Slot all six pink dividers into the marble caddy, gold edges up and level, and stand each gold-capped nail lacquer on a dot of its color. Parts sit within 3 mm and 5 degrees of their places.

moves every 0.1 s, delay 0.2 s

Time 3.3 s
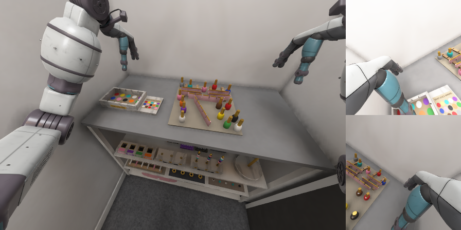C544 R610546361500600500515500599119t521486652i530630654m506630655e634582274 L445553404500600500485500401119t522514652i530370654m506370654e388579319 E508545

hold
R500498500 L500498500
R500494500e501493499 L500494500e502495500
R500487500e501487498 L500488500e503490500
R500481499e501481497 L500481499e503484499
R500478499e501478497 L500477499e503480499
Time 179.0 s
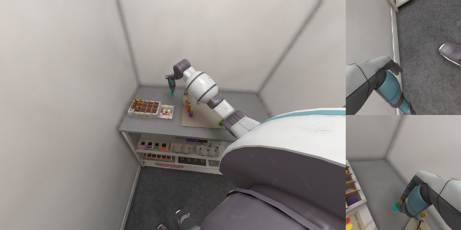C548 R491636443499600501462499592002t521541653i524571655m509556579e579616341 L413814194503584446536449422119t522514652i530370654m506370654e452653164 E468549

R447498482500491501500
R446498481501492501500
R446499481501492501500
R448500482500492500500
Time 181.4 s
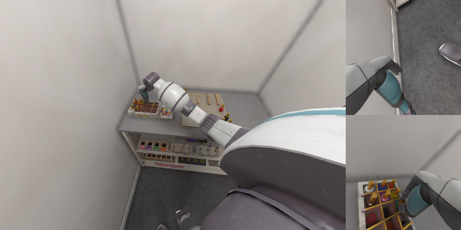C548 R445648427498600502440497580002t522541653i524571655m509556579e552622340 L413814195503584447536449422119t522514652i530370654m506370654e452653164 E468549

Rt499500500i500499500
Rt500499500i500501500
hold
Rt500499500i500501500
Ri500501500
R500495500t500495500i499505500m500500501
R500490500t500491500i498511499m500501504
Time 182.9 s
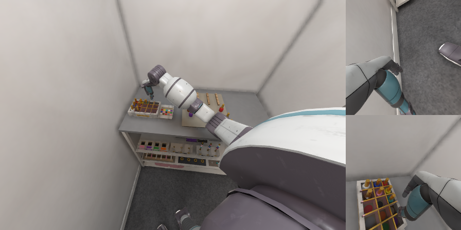C548 R460636423498600502444497583019t521531653i522586654m508554592e565621340 L413814194503584447536449422119t522514652i530370654m506370654e452653164 E468549

R552497488499505500500
R552497488499505499500
R553499488499505499500
R553499488499505499500
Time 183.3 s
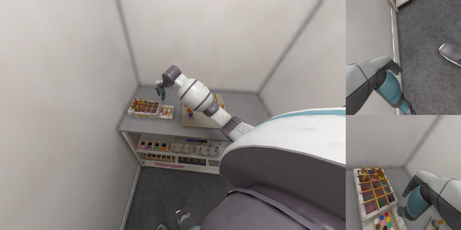C548 R483634418498600502451497587019t521531653i522586654m508554593e585621333 L413814194503584447536449422119t522514652i530370654m506370654e452653164 E468549

R554500489499505499500
R553499489499505500500
R553500488499505500500
R553501488499505499500
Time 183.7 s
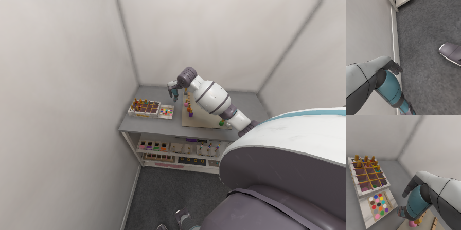C548 R505633413499600502457498590019t521531653i522586654m508554593e604618324 L413814194503584447536449422119t522514652i530370654m506370654e452653164 E468549

R552501488499506499500
R552501488499505500500
R552502488499505500500
R553502489500505499500
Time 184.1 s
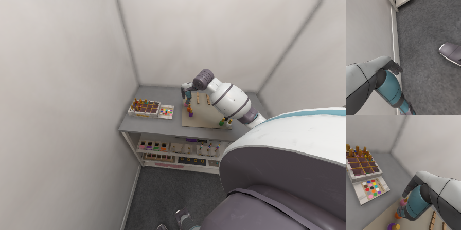C548 R527634407499600501464499593019t521531653i522586654m508554593e622613311 L413814194503584447536449422119t522514652i530370654m506370654e452653164 E468549

R552502488500505499500
R552503488499505499500
R552504488499505499500
R552504488499505499500
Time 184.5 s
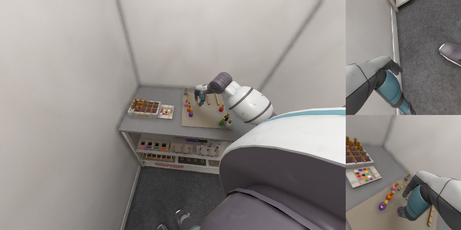C548 R550635402499600501471499596019t521531653i522586654m508554593e634609296 L413814195503584447536449422119t522514652i530370654m506370654e452653164 E468549

R552505488499505499500
R552505489500506499500
R552507489500506499500
R552508488499505499500
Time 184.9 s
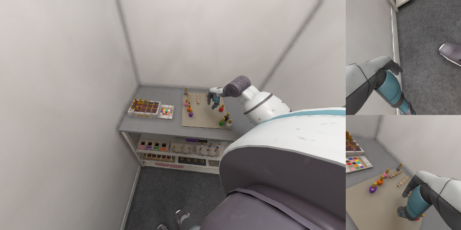C548 R572636397499600501479499598019t521531653i522586654m508554593e640610279 L413814195503584447536449422119t522514652i530370654m506370654e452653164 E468549

R550509488499505499500
R547511490500505500500
R536513492500504500500
R523513495
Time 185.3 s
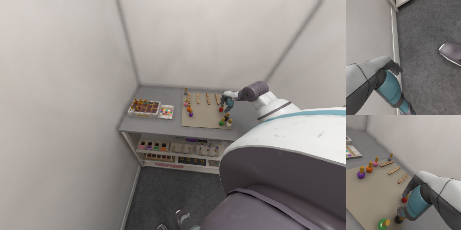C548 R593640392499600500486500599019t521531653i522586654m508554593e642611264 L413814195503584447536449422119t522514652i530370654m506370654e452653164 E468549

R510508498
hold
R500500500
R500500500
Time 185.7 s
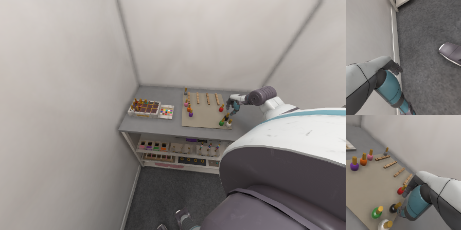C548 R599644390499600500488500599019t521531653i522586654m508554593e642612260 L413814194503584447536449422119t522514652i530370654m506370654e452653164 E468549

hold
Re490512501
Re477527501
R500500500e469535502
Re466535504
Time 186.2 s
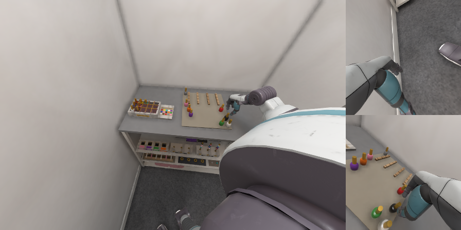C548 R599644391499600500488500599019t521531653i522586654m508554593e637617260 L413814195503584447536449422119t522514652i530370654m506370654e451653164 E468549

Re465533506
Re464531507
Re463529508
Re462527510
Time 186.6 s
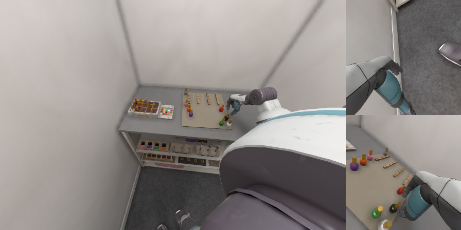C548 R600643390499600500488500599019t521531653i522586654m508554593e623631262 L413814195503584447536449422119t522514652i530370654m506370654e452653163 E468549

Re462525511
Re461523512
Re460520514
Re460518515
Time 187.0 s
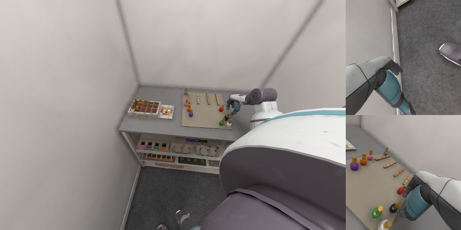C548 R600643390499600500488500599019t521531653i522586654m508554593e606642266 L414814194503584446536449422119t522514652i530370654m506370654e452653163 E468549

Re460516516
Re459514517
Re459512519
R500500500e460510519
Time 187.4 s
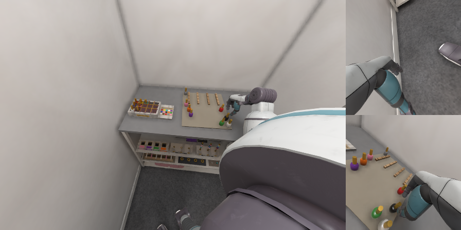C548 R600644391499600500488499599019t521531653i522586654m508554593e589650273 L413814194503584446536449422119t522514652i530370654m506370654e452653164 E468549

R500501499499501499500e460508519
Re470504516
hold
hold
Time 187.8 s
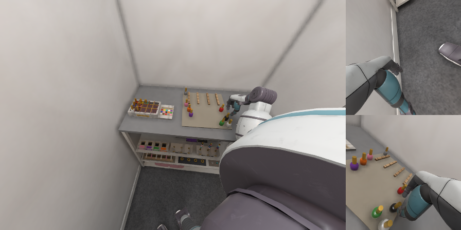C548 R599643390499600500488500599019t521531653i522586654m508554593e573653280 L413814195503584447536449422119t522514652i530370654m506370654e452653164 E468549

hold
hold
hold
R500509500t500503500i500499500
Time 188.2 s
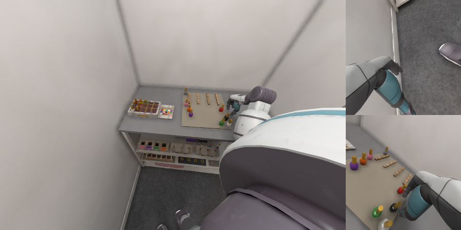C548 R599644390500600500488500599019t521531653i522586654m508554593e572653281 L413814195503584447536449422119t522514652i530370654m506370654e452653164 E468549

R500517500t500505500i500497500
R500518500t500505500
R500511500t500504500i500496500
R500507500t500504500i500496500
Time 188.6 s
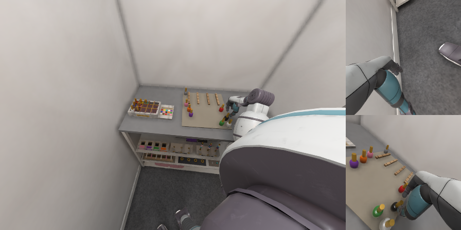C548 R600649390500600500489500599014t521535653i523584654m508554593e571654278 L413814194503584446536449422119t522514652i530370654m506370654e452653164 E468549

R500504500t500504500e507500494
Rt500504500i501496500e508499495
Rt500504500i501496500
Rt500504500
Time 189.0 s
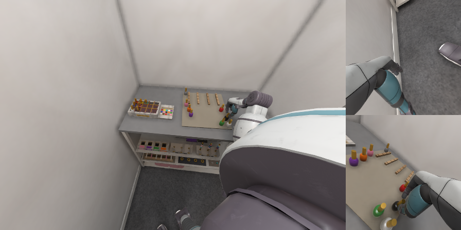C548 R600651390500600500488500599007t522539653i523580655m508554593e573654276 L414814194503584446536449422119t522514652i530370654m506370654e452653163 E468549

Rt500504500i500496500
R499499500t500504500i500496500e506499498
R500497500t500501500i499500500e512498496
R500494500t500505498i500496498m500500499
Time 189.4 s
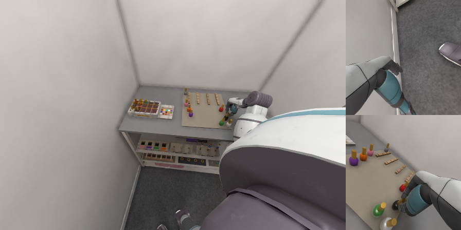C548 R600650390500600500488500599002t522543654i524576655m508554593e574654275 L414814194503584446536449422119t522514652i530370654m506370654e452653164 E468549

R500489500t501510496i502492497m500499496
R494483501500499500500t501512496i502488497
R486479502i502489497m500500496
R471477505500498500500m500500496
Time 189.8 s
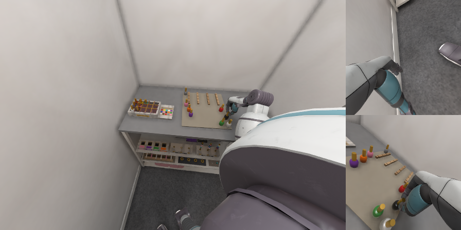C548 R599646391500600500488500599000t522545653i524576654m508553590e577653276 L413814195503584447536449422119t522514652i530370654m506370654e452653164 E468549

R458477507500497500500t501511497m500500496
R449479508500497500500m500500496
R447483509500497500500m500500496
R446486509500496501500e477500517
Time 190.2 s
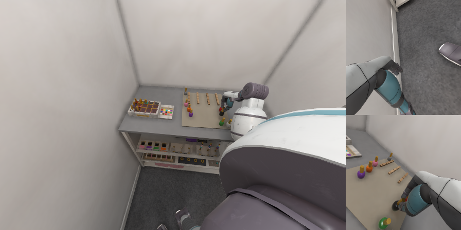C548 R583637393500600500485500599000t521545653i524575654m508554585e573652283 L413814195503584446536449422119t522514652i530370654m506370654e452653164 E468549

R446488509500496501500m500500496
R445489509500496501500
R445491509500496500500
R445492509501497501500m500501498
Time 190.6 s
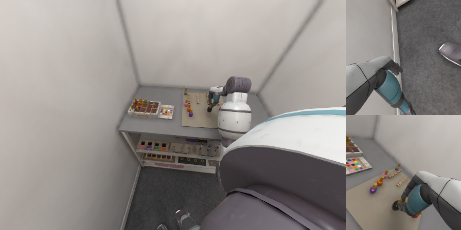C548 R560632397500600500479500598000t521545653i524575654m508554581e564652290 L413814195503584446536449422119t522514652i530370654m506370654e452653164 E468549

R445492509501497501500e494497513
R444493508500496501500e497495515
R446495508500496500500
R445495509501496501500
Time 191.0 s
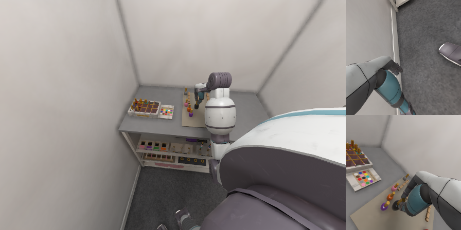C548 R536628401500600500474500597000t521545653i524575654m508555579e560650296 L414814194503584446536449422119t522514652i530370654m506370654e452653164 E468549

R444496509501496501500
R444496509501496501500e491493519
R444497509500496501500e494492520
R446498509500497501500
